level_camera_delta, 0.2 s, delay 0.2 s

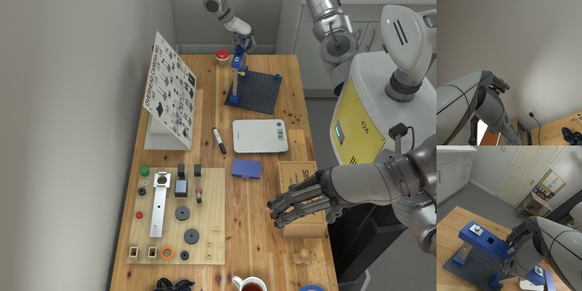R 95 990 1225, 1 100 0, 96 -1 -28, 30, tips 15 26 134, 26 72 136, 7 72 135, -11 47 60. L 144 570 281, -48 87 -11, 86 49 15, 104, tips 9 10 133, 25 -112 135, 6 -113 135, -11 -113 131. Base. Camera 1229, 0 81 59, 100 0 0

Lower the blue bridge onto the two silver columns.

R500510500500500500486t502531490i498482495m499487495r500499500 L500500500500500500500 B500500500
